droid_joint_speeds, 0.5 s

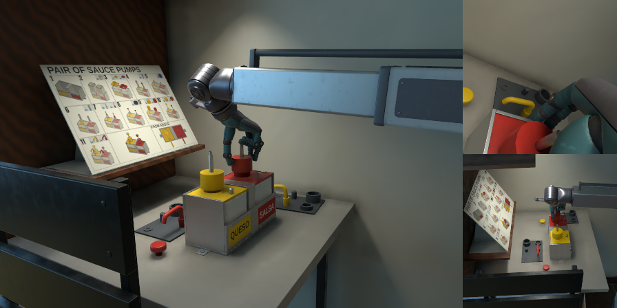R joints 11 94 271 -36 -104 104, 742 -250 172, 0 -1 -100, -51 -86 0, 59, tips 14 8 122, 24 82 123, 6 83 123, -8 29 66, -17 31 58. Torso joints 705. Base. Camera 385 603 388, 40 -89 -22, -91 -41 -3

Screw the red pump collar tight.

[0.11, 0.02, -0.199, 0.29, 1.17, -1.75, 0.33, 0.001, 0.004, 0.002, 0.000, 0.002, 0.000, 0.000, -0.002, 0.000, -0.001, 0.004, 0.011, 0.000, 0.002, 0.017, 0.000, 0.000, 0.000, 0.000]
